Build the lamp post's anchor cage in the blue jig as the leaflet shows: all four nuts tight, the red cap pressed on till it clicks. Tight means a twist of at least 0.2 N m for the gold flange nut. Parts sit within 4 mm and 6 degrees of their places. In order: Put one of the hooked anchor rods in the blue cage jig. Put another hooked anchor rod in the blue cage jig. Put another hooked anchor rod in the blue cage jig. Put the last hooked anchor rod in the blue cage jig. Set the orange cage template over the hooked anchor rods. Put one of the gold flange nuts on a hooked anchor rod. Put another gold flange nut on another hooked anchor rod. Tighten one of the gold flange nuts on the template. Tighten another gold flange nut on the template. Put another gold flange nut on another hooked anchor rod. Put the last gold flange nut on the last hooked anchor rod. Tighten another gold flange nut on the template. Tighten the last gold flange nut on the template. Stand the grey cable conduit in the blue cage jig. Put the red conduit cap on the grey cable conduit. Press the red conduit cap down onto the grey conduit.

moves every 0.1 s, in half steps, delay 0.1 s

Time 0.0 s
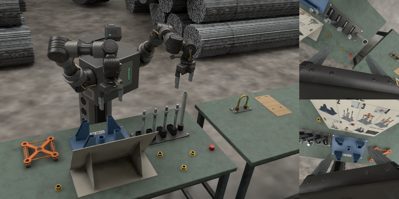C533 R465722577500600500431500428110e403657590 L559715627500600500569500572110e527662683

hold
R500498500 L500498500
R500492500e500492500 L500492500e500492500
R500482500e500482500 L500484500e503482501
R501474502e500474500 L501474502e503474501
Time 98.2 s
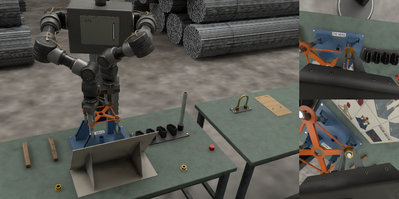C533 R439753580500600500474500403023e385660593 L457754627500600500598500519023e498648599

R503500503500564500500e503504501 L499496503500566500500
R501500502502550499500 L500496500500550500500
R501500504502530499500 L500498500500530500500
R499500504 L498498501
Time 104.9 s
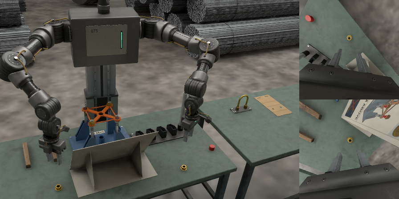C533 R405766517500600500593500463045e365658543 L563756561500600500445500417045e583656610

R506534498500462500500e513526500 L503534501500462500500
R503560501500432500500e523546498 L503558503500434500500
R501582502500410500500e526564501 L503578501500412500500
R503596501500400500500e526574508 L503594501500400500500
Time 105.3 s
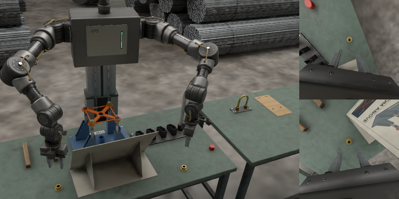C533 R406776517500600500600500499045e368664543 L564766561500600500478500402045e582662610

R502594499499402498500e525574510 L502598499500396500500
R500572500499422498500e520558510 L503596501500396500500
R499546503499448498500e515536507 L499590504500402500500
R499520503497474499500 L499566503499424498500
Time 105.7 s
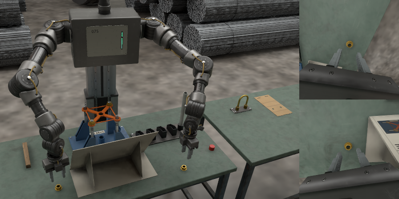C533 R407793517500600501581499559045e374678544 L565787561499600501553501415045e577680609

R501506502 L498542501499452498500
R500500500500500500500 L500522500500476500500
L500506500
hold
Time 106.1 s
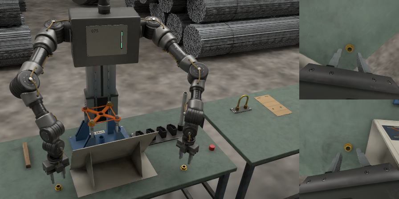C533 R406795517500600501577499564045e375680545 L565795561499600501577501436045e572689609

hold
hold
hold
hold
R498500501
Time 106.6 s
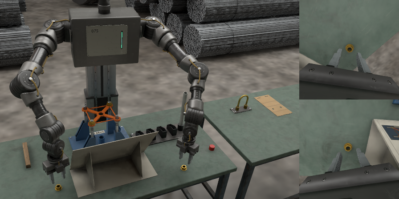C533 R406795517500600501577499564045e375680545 L565795561500600501576501435045e573689609

hold
hold
hold
R499514498 L499514498500504500500
R499530496 L498530494500508500500
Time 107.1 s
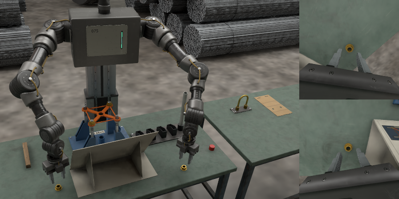C533 R406795517500600501577499564045e374680545 L565795561500600501576501435045e573689609

R501542496500498500500 L498540494499512498500
R499546496 L499544496499512498500
R499540498 L499540498
R500528500498500501500 L500530500498502501500
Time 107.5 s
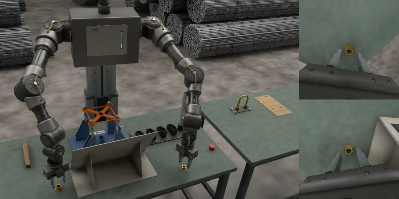C533 R406803516500600501576499565045e379687547 L564803560500600501571500430045e567694607

R501514502
R500504500 L501504502
hold
R500500500500500500460 L500500500500500500460
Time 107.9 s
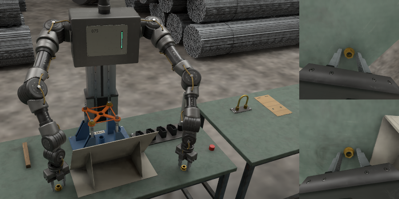C533 R406807516500600500576500565045e381690548 L564807560500600500570500429045e564697607

R500500500500500500460 L499500498500500500460
R500500500500500500460 L500500500500500500460
R500500500500500500460 L500500500500500500470
hold
